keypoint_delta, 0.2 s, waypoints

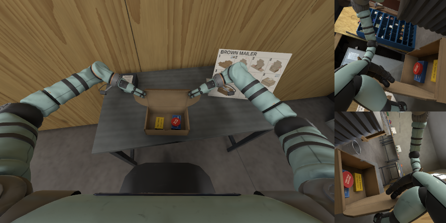R 143 440 392, -48 85 23, -80 -31 -51, 40, tips 13 14 104, 18 66 105, 3 67 105. L -144 440 395, 48 85 22, -79 31 53, 40, tips 13 -14 104, 18 -66 105, 4 -68 105. Base. Head 0 53. Camera 1424, 0 83 55, 100 0 0

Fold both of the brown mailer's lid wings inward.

R495501488484493485535513529t501514498i500488498m500492499 L505501488495500496488504521t500495500i500505500m500505500 B500501500 E500500
